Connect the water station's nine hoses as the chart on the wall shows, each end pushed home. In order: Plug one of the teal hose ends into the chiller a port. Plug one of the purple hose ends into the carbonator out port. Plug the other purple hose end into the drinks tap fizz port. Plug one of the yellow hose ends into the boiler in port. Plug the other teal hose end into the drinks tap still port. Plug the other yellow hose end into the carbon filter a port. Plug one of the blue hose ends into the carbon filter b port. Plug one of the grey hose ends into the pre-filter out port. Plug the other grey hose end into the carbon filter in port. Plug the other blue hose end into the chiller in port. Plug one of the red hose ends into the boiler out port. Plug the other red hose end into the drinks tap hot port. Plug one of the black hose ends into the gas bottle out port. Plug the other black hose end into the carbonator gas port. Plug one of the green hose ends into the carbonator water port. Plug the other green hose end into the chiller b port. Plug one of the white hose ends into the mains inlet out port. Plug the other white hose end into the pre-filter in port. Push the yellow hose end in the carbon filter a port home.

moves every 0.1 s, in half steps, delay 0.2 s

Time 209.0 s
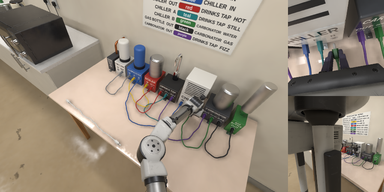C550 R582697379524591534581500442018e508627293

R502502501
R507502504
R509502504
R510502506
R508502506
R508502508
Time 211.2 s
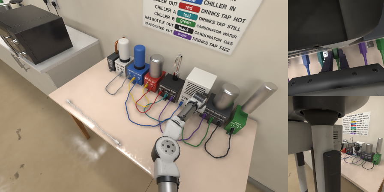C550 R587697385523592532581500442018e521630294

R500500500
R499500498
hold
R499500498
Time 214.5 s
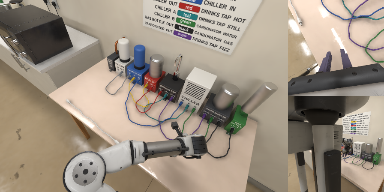C550 R530674314473590533576499565028e463597268

R468518459498484501500e480504480
R484512479
hold
hold
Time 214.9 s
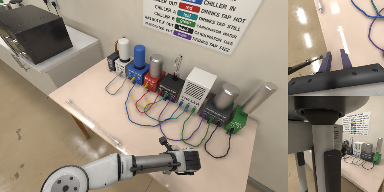C550 R520677300467591527562499579028e456597260

hold
B500501500
B500503500
B500505500
B500507500
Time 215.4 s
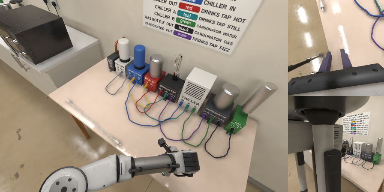C550 R519678299467591526561500579028e455597260

B500510500
B500512500
B500515500
B500517500
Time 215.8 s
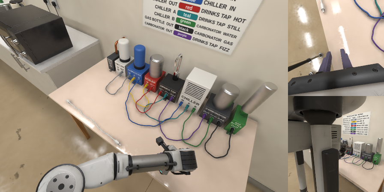C550 R516678300467591526561500579028e453597262

B500520500
B500522500
B500524500
B500526500
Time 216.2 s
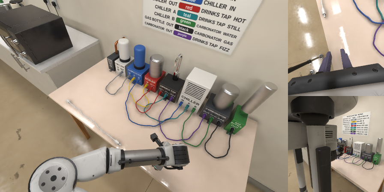C550 R511678305467591526561500579028e447597266

B500528500
B500531500
B500533500
B500534500
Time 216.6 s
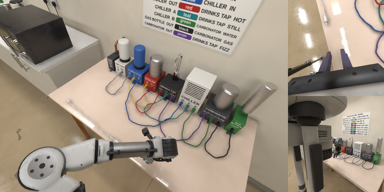C550 R501678311467591526561500579028e438597272

B500535500
B500537500
B500539500
B500540500
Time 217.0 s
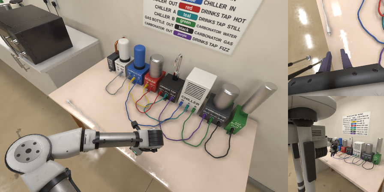C550 R489678319467591526561500579028e426597280

B500542500
B500543500
B500544500
B500544500
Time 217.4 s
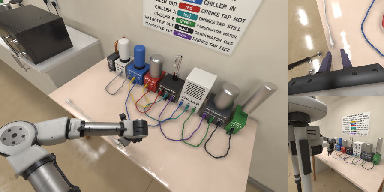C550 R475678329467591526561500579028e412597290

B500545500
B500546500
B500546500
B500546500
